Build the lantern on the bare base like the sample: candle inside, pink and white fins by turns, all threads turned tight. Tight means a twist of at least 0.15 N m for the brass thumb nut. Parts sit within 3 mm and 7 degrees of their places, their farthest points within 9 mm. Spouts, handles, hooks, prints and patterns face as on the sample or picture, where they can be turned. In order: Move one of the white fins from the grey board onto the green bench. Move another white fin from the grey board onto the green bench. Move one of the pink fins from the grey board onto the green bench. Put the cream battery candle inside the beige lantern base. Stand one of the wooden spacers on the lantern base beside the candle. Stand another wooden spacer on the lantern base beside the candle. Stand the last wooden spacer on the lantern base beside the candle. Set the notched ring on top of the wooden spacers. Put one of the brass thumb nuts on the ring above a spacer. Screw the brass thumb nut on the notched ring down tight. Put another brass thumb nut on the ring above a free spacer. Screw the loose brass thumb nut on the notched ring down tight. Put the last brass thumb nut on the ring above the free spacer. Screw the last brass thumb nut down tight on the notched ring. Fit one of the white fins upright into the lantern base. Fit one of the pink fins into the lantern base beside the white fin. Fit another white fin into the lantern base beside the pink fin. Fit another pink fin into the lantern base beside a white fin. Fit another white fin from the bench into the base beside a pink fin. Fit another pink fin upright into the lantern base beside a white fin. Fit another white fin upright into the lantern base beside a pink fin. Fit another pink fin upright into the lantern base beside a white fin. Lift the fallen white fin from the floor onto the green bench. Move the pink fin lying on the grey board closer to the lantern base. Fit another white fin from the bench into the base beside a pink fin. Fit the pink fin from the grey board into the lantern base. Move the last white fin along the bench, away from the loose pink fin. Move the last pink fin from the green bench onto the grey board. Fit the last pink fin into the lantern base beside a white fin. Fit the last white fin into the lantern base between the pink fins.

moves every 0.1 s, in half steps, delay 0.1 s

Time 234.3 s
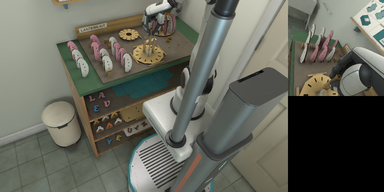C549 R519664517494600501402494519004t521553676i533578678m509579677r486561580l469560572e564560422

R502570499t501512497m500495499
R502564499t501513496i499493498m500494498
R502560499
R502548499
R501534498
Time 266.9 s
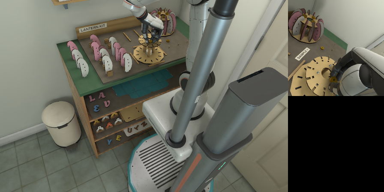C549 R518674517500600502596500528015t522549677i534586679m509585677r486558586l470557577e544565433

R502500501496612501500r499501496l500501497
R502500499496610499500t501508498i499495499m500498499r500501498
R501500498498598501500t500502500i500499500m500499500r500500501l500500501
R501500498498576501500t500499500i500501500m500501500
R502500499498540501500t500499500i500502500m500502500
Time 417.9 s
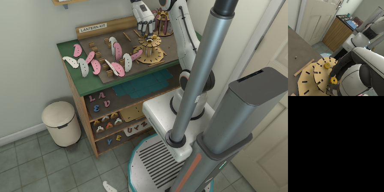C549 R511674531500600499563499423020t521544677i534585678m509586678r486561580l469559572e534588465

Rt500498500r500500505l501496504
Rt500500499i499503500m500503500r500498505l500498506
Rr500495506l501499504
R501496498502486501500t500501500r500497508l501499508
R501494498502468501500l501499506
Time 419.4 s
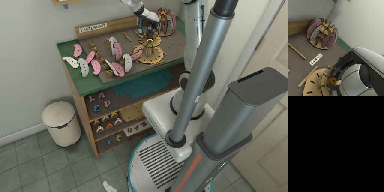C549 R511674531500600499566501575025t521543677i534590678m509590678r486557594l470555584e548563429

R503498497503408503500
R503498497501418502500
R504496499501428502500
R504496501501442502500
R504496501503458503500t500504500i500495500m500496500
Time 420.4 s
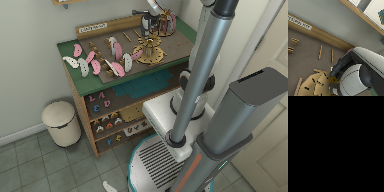C549 R511675531500600499489501599016t521548678i534585679m509584679r486557594l470555584e560559417

R502500499500542500500t501511496i499493497m499496497r500500496l501500496
R500500500501558498500t501511497i498492498m500495498r500500496l501501496
R500498500501568498500r500500496l501501496
R502498501501578498500t501511497m500497499r500500496l501501496
R502500501499588498500r500500496
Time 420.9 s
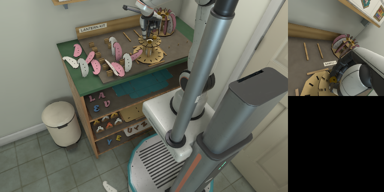C549 R511675531499600500543500590014t521548677i534584679m509583677r486557588l470556579e554561423

R500500500499596498500r500501496l500501497
R500500500499600498500r499501496l500501497
R502500501498604499500
R502500501496608499500r499501496l500501497
R502500501496612499500
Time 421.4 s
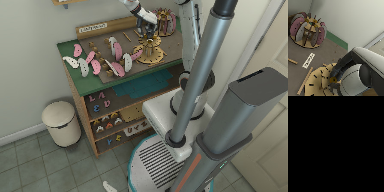C549 R511674531500600501599500517014t520548677i534584679m509583677r486558583l470558575e538571443

R500500500496614501500
R502500501498612501500t502510497i499495498m500498499r500501499l500501499
R502500501498602501500t501504499i500498499m500499500l500501500
R502500501498586501500t500499500i500501500m500501500r500500501l500500501
R502498501497552503500t500499500i500501500
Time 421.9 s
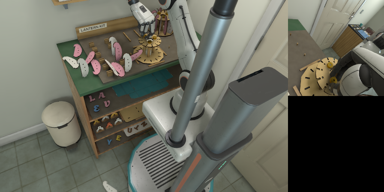C549 R511675531502600501570500428015t520547677i534584678m509583678r486559581l469559573e533586463

Rt500498500i500502500m500502500
R502498499499502504500t501498500i500502500m500502500
R501498498499500502500t501496500i499504500m500504500
hold
Rt500498500i500504500m500503500r500499505l501497504
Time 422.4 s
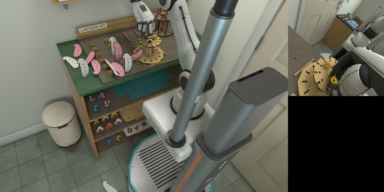C549 R511675531500600500563500422024t520543677i533589679m509588678r486558582l469559574e534588465

R502500499500498500500t501500500i500501500r500499506l500499505
R502498499500486500500r500499504l501498507
R501494496500468500500r500500503l501499505
R501492496502448501500r500500503l501498504
R501496496502430501500r500500503l501500503
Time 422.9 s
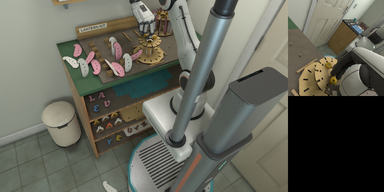C549 R511674531500600500579500439025t521543677i533590679m509589678r486557589l469555582e533584461

R501498496500414500500r500500503l501500503
R502498499501400498500r500500503
R502496499502394499500r500500503
R503496497502392501500
R503496497502392501500
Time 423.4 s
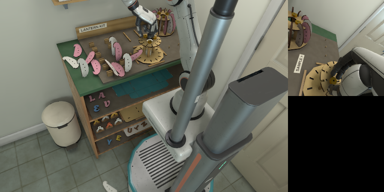C549 R511674531500600499596500526025t521543677i533590679m509589678r486557593l470555585e539570441

R502498499502396501500
R502498499502398501500
R503498497502402501500
R503496497503408503500
R503496497503418503500
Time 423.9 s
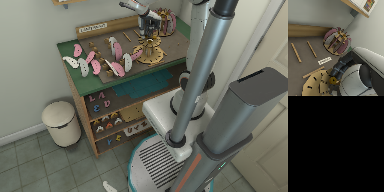C549 R511674531501600499536501593025t521543677i533590679m509589678r486557593l470555585e554561423

R504496499501428502500
R504498499501442502500
R504498501501458502500t500504500i500495499m500497500
R502500501501472502500t500505500i500493499m500496500
R502500501501484502500t500505500m500496500
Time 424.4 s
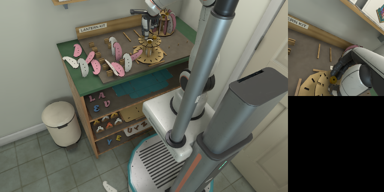C549 R511674530501600500487501599020t521546677i533586678m509587678r486557593l470555585e560559417

R502502501499500502500t500505500i500501500m500496500
R502500499499514502500t500500499m500496500
R502500499500528500500m500499500
R502500499500540500500t500504499i500496499m500499499l500500499
R500500500500558500500t501509498i499493499m500497498r500501496l500500496
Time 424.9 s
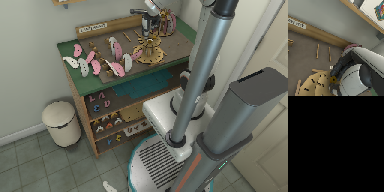C549 R512675530500600499503501600017t521547676i534587678m509584678r486557593l470555585e559559418

R500498500501572498500t501512497i499492498m500496498r500500496l501500496
R500498500501582498500r500500496l501501496
R500498500501592498500r500500496l501501496
R500498500499598498500r500500496
R499498502499600498500t502512497r500501496l501501497
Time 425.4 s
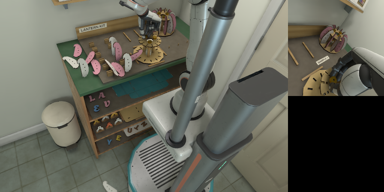C549 R511675530499600501574500568014t521548676i534585678m509583677r486557587l470556578e547564430

R499500502499604498500r500501496l500501497
R500500500498610499500
R502500501496612499500r499501496l500501497
R502500501496614501500
R501500502498612501500t502509498i499496499m500498499
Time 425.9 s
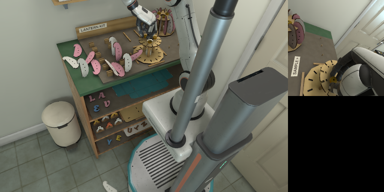C549 R511675531500600501596500473014t520549676i534585678m509583677r486559582l470558574e533578453

R502500501498600501500t501503500i500499500m500499500r500500501l500500501
R502500501498584501500t500499500i500501500m500501500r501499502l500499502
R504498501498550501500t500499500i500501500m500501500
Rt500498500i500502500m500502500
R502498499t501498500i500503500m500502500
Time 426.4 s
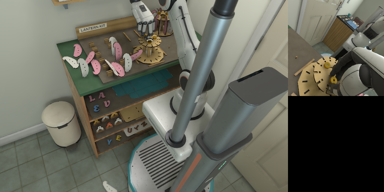C549 R511675531501600500563499422018t520546677i534587678m509585677r487558583l469557576e534588465

Rt501497500m500503500
hold
R501498498500498500500m500502500r500500502l501500502
R501496498500484500500m500502500r499501505l500500502
R501494496501466502500r499499506l500499502
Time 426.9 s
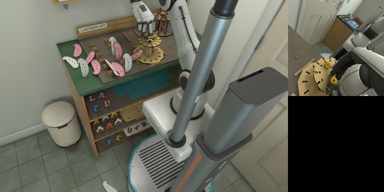C549 R511674531500600500567499426024t521543677i534590678m509588677r487558585l470557577e534587464

R501494496501446502500r499499506l500499502
R501496496500428500500l500500502
R501498496501412498500r500500503l501500502
R503498497502398499500r500500503l501500502
R503496497502392499500l500500502
